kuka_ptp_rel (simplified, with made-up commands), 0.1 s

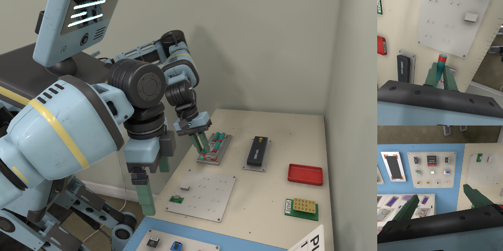R joints 147 59 -93 108 -71 104 -129, 459 -312 246, 0 0 -100, 0 100 0, 110. L joints 137 27 -109 114 80 -68 168, 496 69 80, 30 -7 -95, -93 21 -31, 17. Torso joints 355. Camera 615 -711 590, -18 87 -47, 98 15 -10

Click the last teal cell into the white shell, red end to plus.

R: PTP_REL {A1 0.28, A2 -0.04, A3 0.14, A4 -0.09, A5 0.16, A6 0.24, A7 0.02}
L: PTP_REL {A1 0.84, A2 4.58, A3 -1.22, A4 3.14, A5 -3.33, A6 0.86, A7 -0.44}
L: GRIP(0.0)
SET_torso({t1 -2.0})
